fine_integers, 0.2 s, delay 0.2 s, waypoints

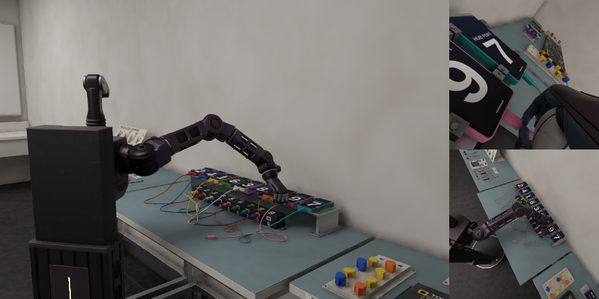R 325 -625 92, -1 1 -100, -72 -69 0, 0, tips 12 32 90, 16 44 92, 6 37 53, -9 36 47, -18 35 43. Base. Camera -1142 -648 569, 97 17 -17, 17 -99 1
32497,-62466,9163,-28835,12303,238,0,1199,3171,9009,1578,4383,9208,568,3716,5303,-852,3554,4676,-1832,3519,4273,0,0,0

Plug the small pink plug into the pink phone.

32721,-62589,9233,-28786,12244,337,0,1663,4550,8163,1878,3083,8211,563,3620,5427,-852,3554,4776,-1759,3425,4363,9,-8,5
